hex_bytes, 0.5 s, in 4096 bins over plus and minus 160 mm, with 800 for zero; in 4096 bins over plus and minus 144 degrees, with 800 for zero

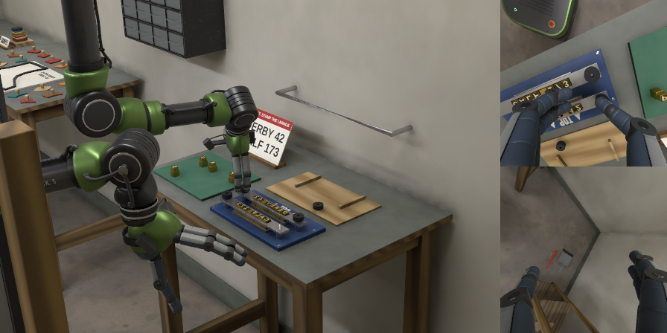R -100 658 1032, 67 74 -8, 74 -67 -9, 126, tips 0 -75 146, 12 74 147, -12 74 147. L -60 811 1721, 1 100 0, -16 0 99, 33, tips 0 26 145, 12 -24 146, -12 -25 147. Base. Camera 888, -2 41 91, 100 4 0

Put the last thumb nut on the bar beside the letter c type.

80680780B8008008000008008008008008008008008008005E56DB7FD8197D152CBCD800800800800800800800800800800800800
